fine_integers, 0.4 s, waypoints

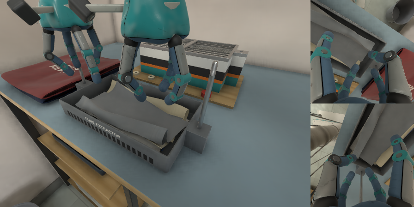R 357 59 124, 0 0 -100, 80 -60 0, 29, tips 0 -25 123, 75 0 122, 0 18 123, -33 0 123. L 423 232 120, -1 -1 -100, -80 60 0, 30, tips 0 25 123, 75 0 122, 0 -18 123, -36 0 123. Base. Head 12 36. Camera 163 18 237, 80 16 -58, 20 -98 0
35735,5856,12417,-28105,-13962,15,2935,0,-2485,12310,7514,0,12201,0,1791,12321,-3281,0,12293,42342,23196,12041,14014,-28018,67,3020,0,2516,12277,7511,0,12168,0,-1844,12306,-3609,0,12274,0,0,0,2008,6203

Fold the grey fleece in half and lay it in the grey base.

36325,5466,6417,-28139,-14083,-91,2939,0,-2398,12314,7510,0,12177,0,1824,12334,-3323,0,12314,42342,23196,5541,14011,-28056,-36,3020,0,2519,12272,7679,0,12161,0,-1869,12313,-3683,0,12308,0,0,-4,2016,6197
